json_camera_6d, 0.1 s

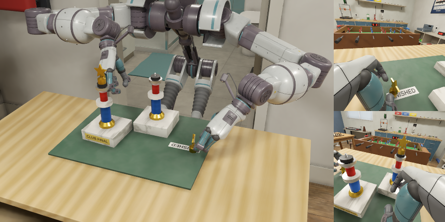R -168 -78 1325, 40 86 33, -36 47 -81, 23, tips 24 28 133, 25 88 135, 9 55 93. L 105 107 1152, -52 60 61, 37 -48 79, 23, tips 24 -28 133, 25 -88 135, 9 -54 93. Camera 1558, -1 -86 -51
{"right": {"position": [-0.168, -0.078, 1.325], "rotation": [0.846, -0.203, -0.494, -0.356, 0.474, -0.805], "gripper": 0.023, "thumb": [0.024, 0.028, 0.133], "index": [0.025, 0.088, 0.135], "middle": [0.009, 0.055, 0.093]}, "left": {"position": [0.105, 0.107, 1.152], "rotation": [-0.770, -0.638, -0.024, 0.373, -0.481, 0.793], "gripper": 0.023, "thumb": [0.024, -0.028, 0.133], "index": [0.025, -0.088, 0.135], "middle": [0.009, -0.054, 0.093]}}

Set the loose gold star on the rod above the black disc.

{"right": {"position": [-0.168, -0.078, 1.325], "rotation": [0.846, -0.204, -0.493, -0.356, 0.473, -0.806], "gripper": 0.023, "thumb": [0.024, 0.028, 0.133], "index": [0.025, 0.088, 0.135], "middle": [0.009, 0.055, 0.093]}, "left": {"position": [0.088, 0.126, 1.171], "rotation": [-0.770, -0.638, -0.024, 0.373, -0.480, 0.794], "gripper": 0.018, "thumb": [0.024, -0.033, 0.133], "index": [0.026, -0.083, 0.135], "middle": [0.009, -0.054, 0.093]}}
